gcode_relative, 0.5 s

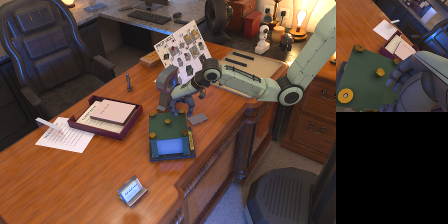R 621 233 187, 0 0 -100, 100 7 0, 37, tips 19 28 149, 31 84 150, 8 84 150, -13 49 80. Base. Camera 243 1076 983, 36 -67 -65, -91 -41 -8

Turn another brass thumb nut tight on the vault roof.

G91 G1 X-17.5 Y34.5 Z-2.3 A0.0 B-0.2 C15.4 S37.3
